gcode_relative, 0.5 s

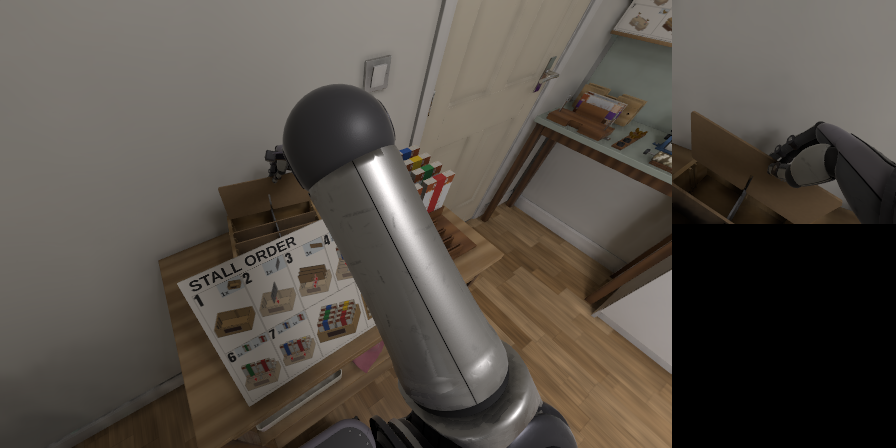R 650 -159 228, 17 43 -89, 98 -17 10, 0, tips 13 33 105, 20 44 106, 5 44 105, -8 35 47. Base. Head -29 49. Camera 120 -39 649, 58 -32 -75, -48 -88 0

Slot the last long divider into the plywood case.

G91 G1 X0.4 Y-0.1 Z-21.2 A0.2 B0.1 C-0.4 S0.5
M100 (thumb) 1.5 0.7 -0.4
M100 (ring) 0.0 1.7 -1.7
